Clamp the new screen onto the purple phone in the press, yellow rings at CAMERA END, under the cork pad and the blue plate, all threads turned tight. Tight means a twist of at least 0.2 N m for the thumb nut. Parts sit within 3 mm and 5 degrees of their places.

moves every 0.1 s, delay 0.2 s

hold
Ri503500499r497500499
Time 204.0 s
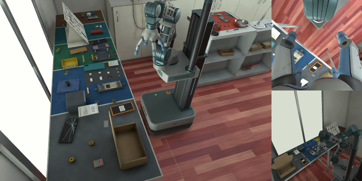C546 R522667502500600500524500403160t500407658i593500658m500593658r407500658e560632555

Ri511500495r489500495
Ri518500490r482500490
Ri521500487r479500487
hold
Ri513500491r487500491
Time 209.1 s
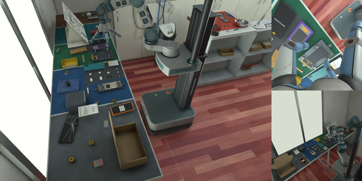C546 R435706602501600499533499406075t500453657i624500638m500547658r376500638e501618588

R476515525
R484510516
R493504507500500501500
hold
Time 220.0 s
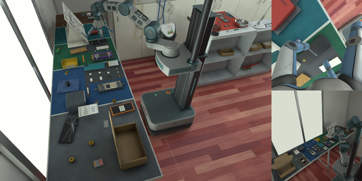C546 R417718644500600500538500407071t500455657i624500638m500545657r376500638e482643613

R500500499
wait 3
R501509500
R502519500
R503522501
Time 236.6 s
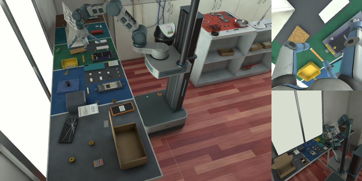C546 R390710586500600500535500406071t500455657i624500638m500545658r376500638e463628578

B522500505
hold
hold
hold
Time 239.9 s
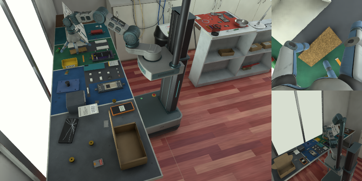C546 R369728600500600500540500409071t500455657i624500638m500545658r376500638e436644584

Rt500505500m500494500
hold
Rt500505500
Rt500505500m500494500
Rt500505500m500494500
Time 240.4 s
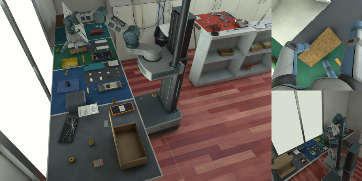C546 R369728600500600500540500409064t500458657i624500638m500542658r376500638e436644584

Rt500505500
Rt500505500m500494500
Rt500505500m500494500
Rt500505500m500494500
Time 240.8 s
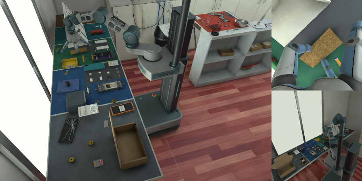C546 R369728600500600500540500409052t500464657i624500638m500536658r376500638e436644584

Rt500505500m500494500
Rt500502499m500497499
Rt500504498i497500503m500492497r502500502
Ri494500505r505500505
Ri493500506r507500506
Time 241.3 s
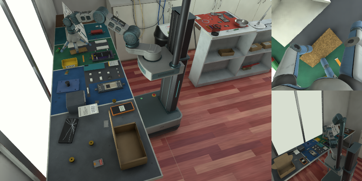C546 R369727600500600500540500409044t500468658i624500638m500532659r376500638e436644584

Ri494500505m500493497r506500505
Ri493500505r505500504
Ri493500505r505500504
hold
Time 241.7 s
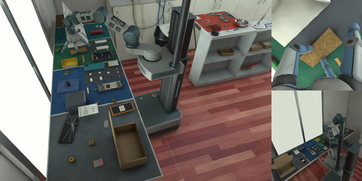C546 R369727600500600500541500409045t500467657i618500643m500531658r382500644e436644584

R501491500i494500504r503500502
R502474499501501500500i495500503r501500500
R514465495501502500500
R535470487500503500500r503500502
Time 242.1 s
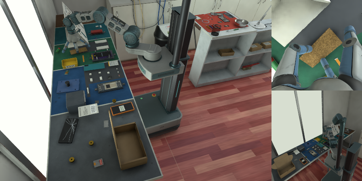C546 R369727600500600500541500409045t500468657i611500648m500532658r387500647e437644584

R552481482500504500500r506500504
R561490480500505500500
R565497478500506499500
R566500478499506499500
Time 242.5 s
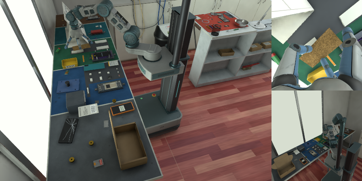C546 R381715596499600500537501407045t500468657i607500651m500532658r389500649e449628580

R563500479499505499500
R557500480500505499500
R548503483500504498500
R536506487500503498500
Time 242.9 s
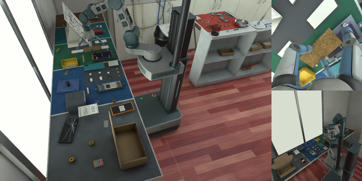C546 R407714587499600500529501404045t500468657i607500651m500532658r393500651e470614574

R523506493
R511504497
R503501499
hold
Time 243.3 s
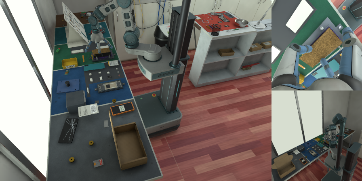C546 R423716582499600501525501403045t500468657i607500651m500532658r393500651e483611570

hold
R500506499499501500500
R501512499
R501514499500501500500
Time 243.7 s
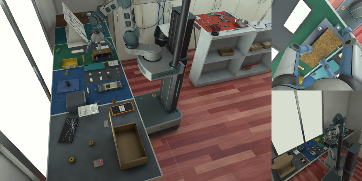C546 R424716581500600500525500403045t500468657i607500651m500532658r393500651e483611570

R500512499
R500510499
R500508500
R500505500
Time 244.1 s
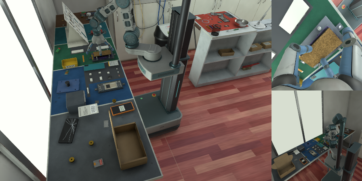C546 R424721581500600500524500403045t500468657i607500651m500532658r393500651e480612570

R500503500
R500502500
hold
hold
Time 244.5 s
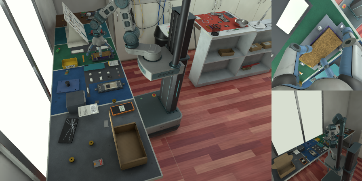C546 R424724581500600500524500403045t500468657i607500651m500532658r393500651e478612571

R500499500
Rt500501499i504500498m500497498r496500497
R500498500t500496500i511500493m500504500r488500492
R500498500t500492500i514500490m500509500r486500490
Rt500492501i512500491m500510501r487500490
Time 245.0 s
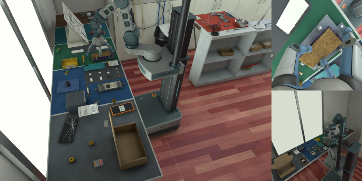C546 R424724581500600500524500403045t500468657i608500650m500531657r392500651e478612571

Rt500495500i508500493r492500493
Rm500503500
hold
hold
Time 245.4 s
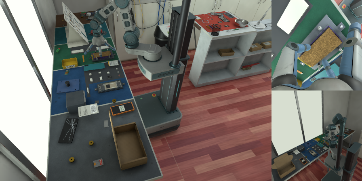C546 R424723581500600500524500403061t500460658i622500640m500540658r378500640e479612570

Rt500497501i499500501m500503501r501500501
Rt500485504i492500507m500515504r508500507
Rt500466504i481500514m500534504r519500514
Rt500456500i474500517m500541501r526500517
Rt500466497i477500513m500538496r524500513
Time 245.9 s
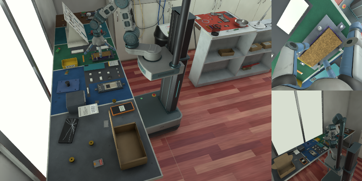C546 R424723581500600500524500403079t500450660i620500642m500548660r380500642e479612570

Rt500479495i485500507m500525495
hold
Rt500496499
hold
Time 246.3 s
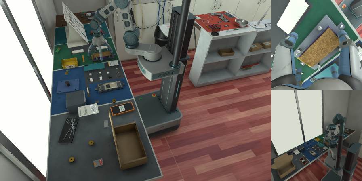C546 R424723581500600500524500403160t500409658i595500657m500590658r405500657e479612570

R499492497t500513500i488500500m500488500r512500500
R496480491t500512500i488500500m500488500r513500500
R488476477500501500500t500511500i489500500m500489500r512500500
R479484459t500511499i489500499m500490499r511500499
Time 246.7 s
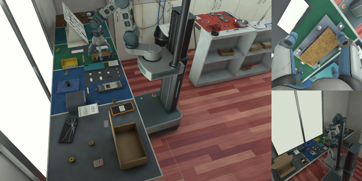C546 R424721580500600500523500403154t500414658i588500658m500587658r412500658e479612570

R472493446500501500500t500511500i489500500m500489500r512500500
R470498441500501500500t500511500i489500500m500489500r512500500
R469499441500501500500t500512500i488500500m500488500r512500500
R469500441t500512500i488500500m500489500r512500500
